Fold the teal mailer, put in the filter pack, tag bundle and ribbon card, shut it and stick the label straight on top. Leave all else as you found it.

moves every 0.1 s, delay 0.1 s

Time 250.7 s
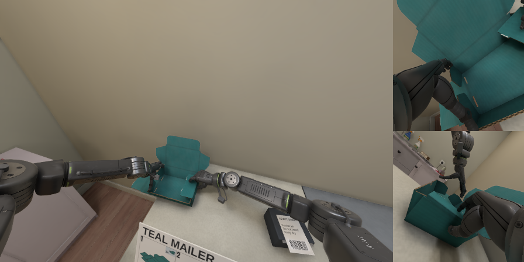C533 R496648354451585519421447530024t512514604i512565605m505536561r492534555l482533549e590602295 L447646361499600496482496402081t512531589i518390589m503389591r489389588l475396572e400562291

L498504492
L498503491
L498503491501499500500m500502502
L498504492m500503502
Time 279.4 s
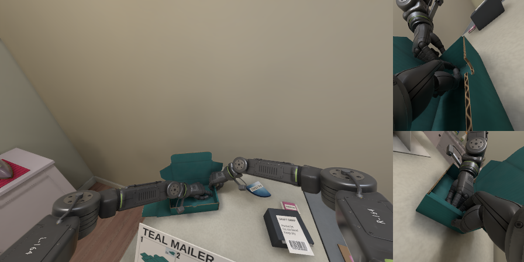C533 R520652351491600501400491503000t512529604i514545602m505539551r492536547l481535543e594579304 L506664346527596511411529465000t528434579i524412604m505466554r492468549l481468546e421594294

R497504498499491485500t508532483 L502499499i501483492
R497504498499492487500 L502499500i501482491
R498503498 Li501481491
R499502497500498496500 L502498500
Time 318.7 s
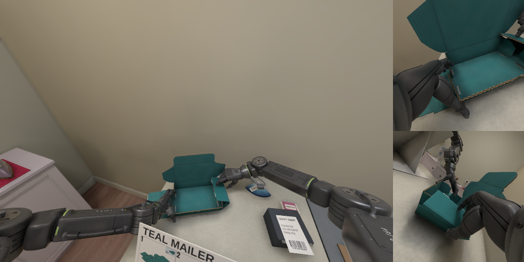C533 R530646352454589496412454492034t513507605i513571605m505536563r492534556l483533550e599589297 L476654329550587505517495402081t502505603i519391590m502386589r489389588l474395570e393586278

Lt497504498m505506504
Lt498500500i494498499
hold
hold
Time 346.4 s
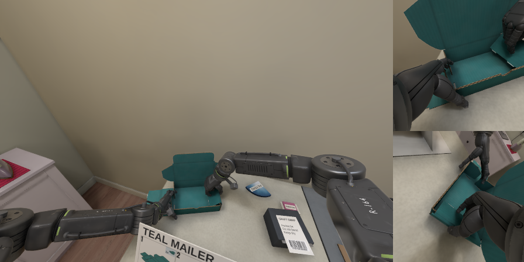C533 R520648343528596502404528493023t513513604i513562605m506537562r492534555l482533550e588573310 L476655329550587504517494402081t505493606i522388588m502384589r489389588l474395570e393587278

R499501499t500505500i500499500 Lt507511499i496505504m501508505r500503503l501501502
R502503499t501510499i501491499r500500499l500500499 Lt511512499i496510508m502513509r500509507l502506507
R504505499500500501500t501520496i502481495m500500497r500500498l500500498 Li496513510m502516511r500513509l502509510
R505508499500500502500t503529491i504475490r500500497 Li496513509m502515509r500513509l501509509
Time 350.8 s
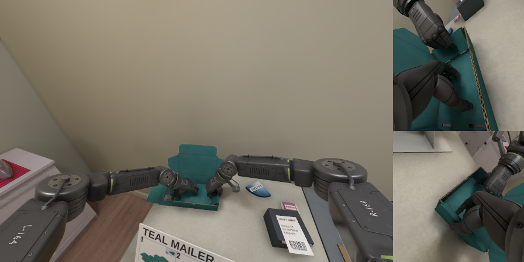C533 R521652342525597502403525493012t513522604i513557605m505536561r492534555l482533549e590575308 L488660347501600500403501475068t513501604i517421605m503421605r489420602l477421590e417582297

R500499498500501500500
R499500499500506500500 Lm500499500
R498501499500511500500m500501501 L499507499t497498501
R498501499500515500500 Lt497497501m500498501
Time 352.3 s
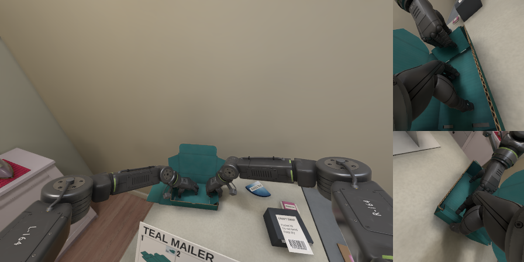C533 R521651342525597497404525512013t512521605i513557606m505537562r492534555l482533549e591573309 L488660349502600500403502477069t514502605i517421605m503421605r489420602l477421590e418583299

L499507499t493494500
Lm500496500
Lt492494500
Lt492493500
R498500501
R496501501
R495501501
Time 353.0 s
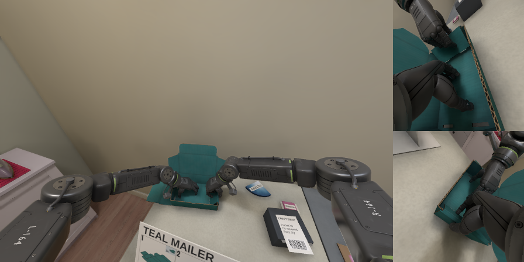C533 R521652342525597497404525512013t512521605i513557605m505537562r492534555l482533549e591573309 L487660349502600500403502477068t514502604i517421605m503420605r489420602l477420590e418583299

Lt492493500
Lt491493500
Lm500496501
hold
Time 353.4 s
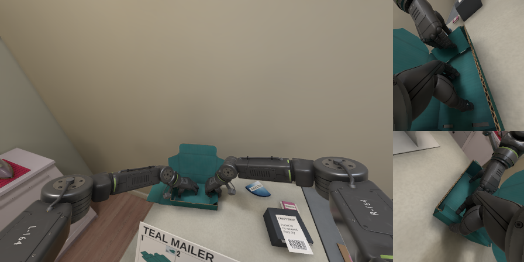C533 R520652343525597497404525512015t512519605i513557605m505537562r492534555l482533549e590574310 L487660349502600500403502477069t514502604i517421605m503420605r489420602l477420590e418583299

hold
R501501500500500501500t501513497i500494499r500500499 Lt493493500
R502501500500500503500t503525492i503482494m500500498r500500498l500501499
R503502500500500504500t504536484i505472487m500500497l500500498 Lt496494500
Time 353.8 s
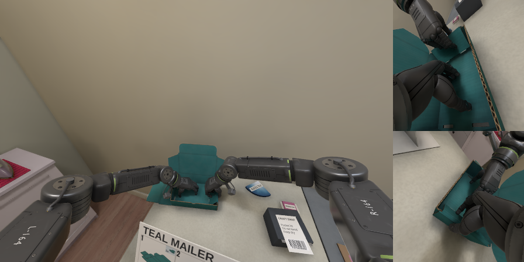C533 R520652343525597497404525512014t513520605i513556605m505537562r492534555l482533549e590574310 L487660349502600500403502477067t510500604i517421605m503421605r489420602l477420590e418583299

R503502500501501504500t505537482i505472486r500500498 Lt498495500
R503502500501501504500m500500497r500500498l501500498
R503503500501501504500r500500498l501501498 Lt501497500
R504503500500500504500m500500497r499500498 Lt503498500
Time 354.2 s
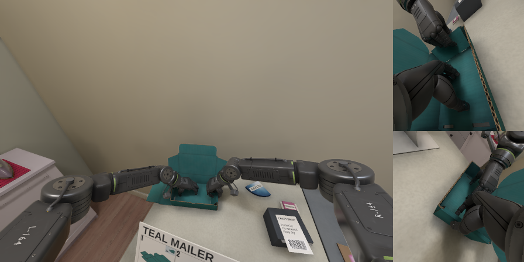C533 R521652343520598498403520513006t513525604i514551604m505537558r492534552l482533547e592574308 L487660349502600501403502477065t506498604i517421605m504421605r489420602l477420590e418583299

R504504500500500503500t505532484r499500498l500500498 Lt504499501
R505504500500500503500 Lt505499501m500496500
R505505500500500503500i505472485m500500498r500501498l500500498 Lt506500501
Lt507500501
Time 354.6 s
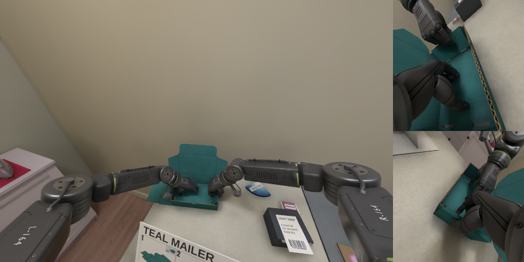C533 R522652343515599498402515512004t513528603i514552604m505537555r491534550l482533545e595575306 L488660349502600501403502478066t507498604i517421605m504419605r489420602l477420590e419583299

R504505501 Lt508501501
Rt504529485i505471484m500501498r500501498l500501499 Lt508502501m499499500
Lt509502501
R503505501500501499500 Lt510502501m499500500
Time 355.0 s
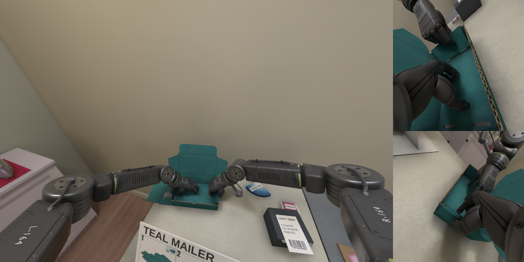C533 R522652343513599498402513512004t513528603i514553604m505538553r492535548l482534543e596576305 L488660350501600501402501478066t508498604i517421605m503418605r489420602l477420590e419583299

Lt511503500m500501500
R503505500 Lt512503500
Lt513504500m500502500
Lt508500500i500502500m500503500r500503500l500503501
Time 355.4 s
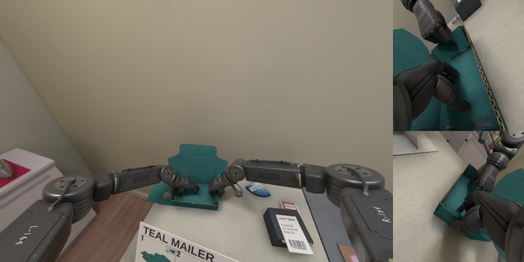C533 R522652343513599499402513513004t513528603i514553604m505538552r492536547l482534543e596576305 L488660350501600501402501478067t509499604i517421605m503418605r489420602l477420590e419583299

R502504500500500500500 Lt504493500i500508500m500508500r500509500l500508502
R501503500 L498505497t501488500i500511500m500512500r500513500l500513501
L499493498t500487500i500511500m500513500r500512500
L499479499499500499500t500486500i500511500m500512500r500505500l500505499
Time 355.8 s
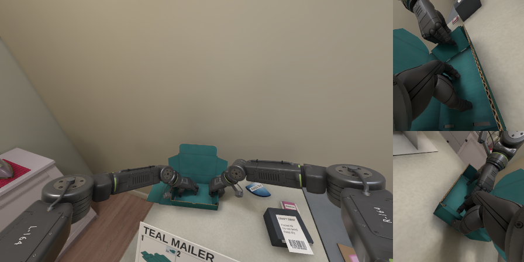C533 R522652343513599499402513513004t513528603i514553604m505538552r492536547l482534543e596576305 L487660349501600501402502478060t512499604i517428605m503425605r489431602l477433593e419583299

L495461503497505500500t501488500i500504500m500505500r500504500
L488451507495510501500t500496500i500503500m500505500
L477457513499512502500t500501500m501500500e492481501
R501503500 L468470517507511503500t501488498i500509498m500504499e487484498
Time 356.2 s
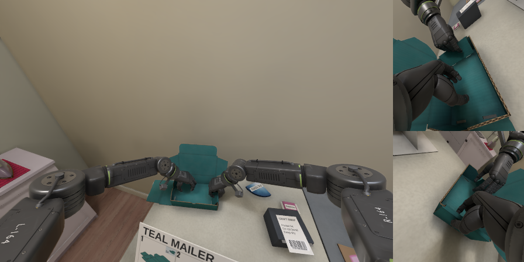C533 R522652342513599499402513513004t513528603i514553604m505538552r492536547l482534543e596575305 L485648350501600497401501484038t513485604i517436606m503435605r489436602l477435592e416578299

L461481520514509503500t500499500i501501500m500502500
L460488520517508503500t501491499i500504500m500503500
L471493514513506502500t500504501i500496501m500501501
hold
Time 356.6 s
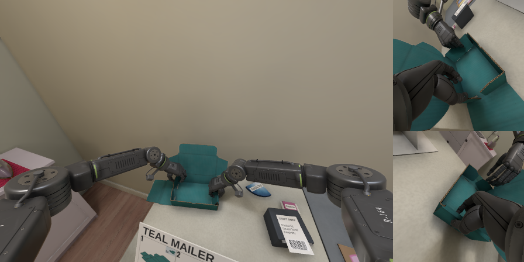C533 R522652342513599499402513513004t513528603i514552604m505538552r492536547l482534543e596575305 L472641357498599512400499495028t513479604i517441605m503437605r489436602l477435592e410573297

hold
L500500500
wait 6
L500511500
L500521501
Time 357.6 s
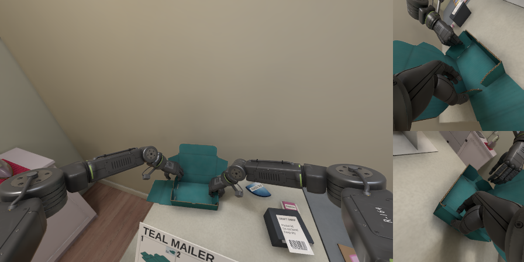C533 R522652342513599499402513513004t513528603i514552604m505538552r492536547l482534543e596575305 L470641358497599516400498497034t513484605i517437606m503437605r489436602l477435592e408573296

L500529501
L500529501
Rt505529486i505471484r500501500l500501500 L500520500
L500511499
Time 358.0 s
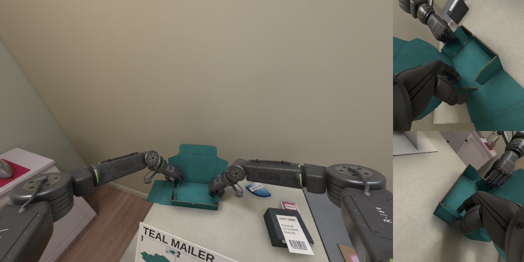C533 R522652342513599499402513513004t513528603i514552604m505538552r492536547l482534543e596575305 L470649358498599515400498497034t513484605i517437606m503437605r489436602l477435592e410578296

hold
hold
hold
L501499500t500497500i500504500m500503500r500503500l500501500
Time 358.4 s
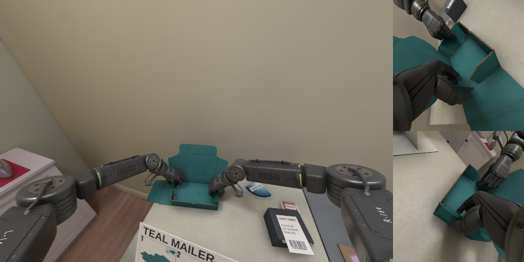C533 R522652342513599499402513512004t514528603i514552604m505538552r492536547l482535543e596575305 L470651358497599516400498497034t513484605i517437606m503437605r489436602l477435592e411580296

L502499500t500495500i500506500m500505500r500505500l500503500
L503499500t500495500i500506500m500506500r500505500l500503500
L504500499t500495500i500506500m500506500r500505500l500504500e504497503
L504500499t500496500i500506500m500506500r500505500l500504500
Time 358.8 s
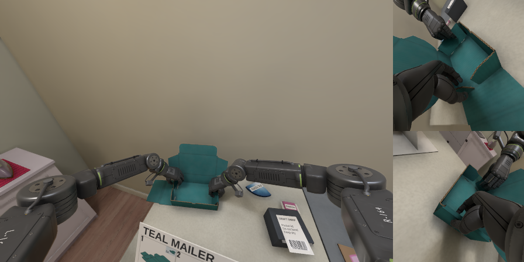C533 R522652342513599499402513512004t514528603i514552604m505538552r492536547l482535543e596575305 L471651359497599516400498497023t513479605i517443606m503443606r489441602l477438592e411580296

L504500499t500496500i500506500m500506500r500505500l500504500
L503500499t500496500i500506500m500506500r500505500l500505500
L503499499t499496500i500506500m500506500r500505500l500505500
L503499499t499495500i500507500m500506500r500505500l500506500
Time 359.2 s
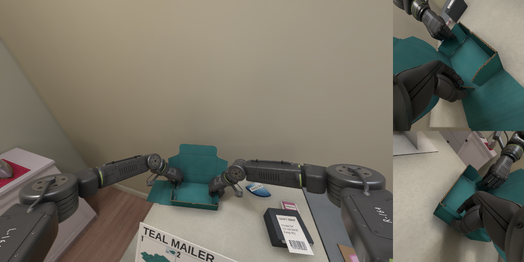C533 R522652342513599499402513512004t514528603i514552604m505538552r492536547l482535543e596576305 L472652358497599516400498497010t513474605i517452606m503451606r489449602l477444592e412579296

L504499499t500495500i500507500m500506500r500505500l500506500
Lt500495500m500505499r500505500l500506500
Lt500494500r500505500l500506500
Lt501486495i500507497m500504498r500509500l500509500
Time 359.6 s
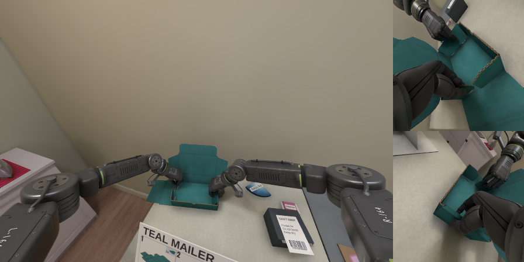C533 R522652342513599499402513512004t514528603i514552604m505538552r492536547l482535543e596576305 L473651358497599516400498497001t513471605i517458605m503457606r489454602l477451592e413579297

Lt503474487i499513494m501507496l500508500
Lt505465478i498519490m501510494r502506497
L499500500500499500500i498517491r502508496l502503499
Lt505464479i498518490m500509495l502504498
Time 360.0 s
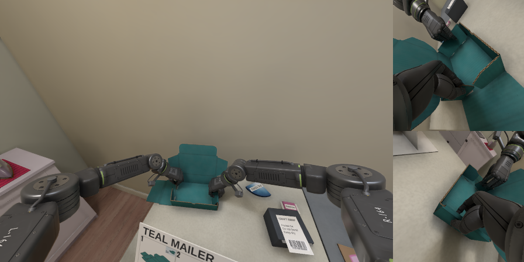C533 R522652342513599499402513512004t514528603i514552604m505538552r492536547l482535543e596576305 L473652358497599516400498497000t513468604i517459605m504458605r489458603l476458593e413579297

Lt505466480i498520489r501506497
L498500499501499500500r502507497l501503499
L498502498505499500500
L498505496509499499500
L497507494512499499500
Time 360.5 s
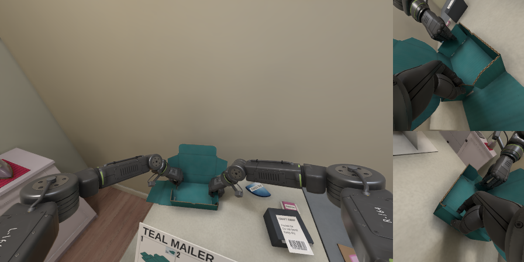C533 R522652342513599499402513512004t513528603i513552604m505538552r492536547l482535543e596576305 L473652358497598517400498497000t513468604i518459605m503458605r488458603l476459592e412579296

L497509493512500498500m501509496r503508496l503503499
L497509493508500499500
hold
Lm503510494r501507497l503504498
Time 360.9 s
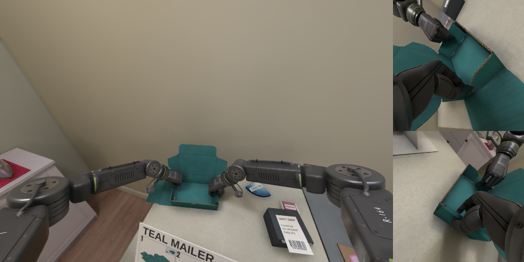C533 R522652342513599499402513512004t513529603i513552604m505538552r492536547l482535543e596576305 L473652358499595530400500497000t511468604i517459605m501458605r489458603l475458593e407579294

hold
hold
R500502500t504525488i505474486
R499502500t503520492i504478490
Rt502516494i503481492
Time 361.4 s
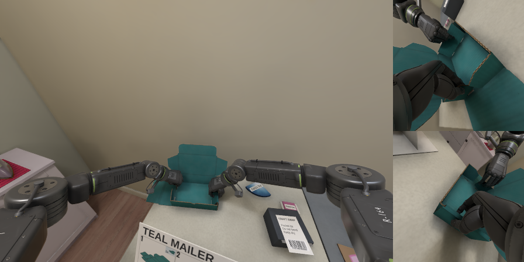C533 R522652342513599499402513512004t513529603i513552604m505538552r492536547l482535543e596576305 L473652357499595531400500497000t511468604i517459605m502458605r489458603l474459592e407579294

Rt503514495i503484494 L498504499l502502499
Rt503513496i503486495 Lm503509495l500502500
Rt502512497i502487496
Rt502511497i501488496
Rt502511497i501489496
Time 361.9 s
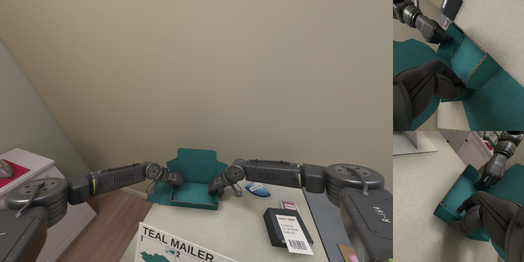C533 R521652342513599499402513513005t513527604i514552604m505538552r492536547l482535543e595576305 L473653356499595531400499497000t512469604i518459605m501459605r489459603l476459593e407580294

Rt502510497i501490496 Lt505465480l499502499
R500503500
R500505500i501491497
R501506500500499499500
R501506500
Ll498502499
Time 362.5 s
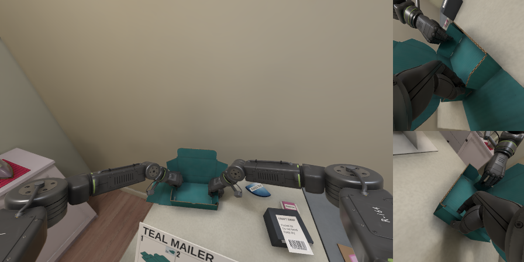C533 R521652342513599499402513512006t513526604i513552604m505538552r492536547l482535543e595576305 L473653357499595531400499497000t512469604i518459605m502459605r489459603l476459592e407580294

Ri501492498
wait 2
R502504500500501501500t502519493i503484494m500500501
R503504500500501502500t503529486i505474487 Ll497502500
R503504500500500504500t503531485i505473486
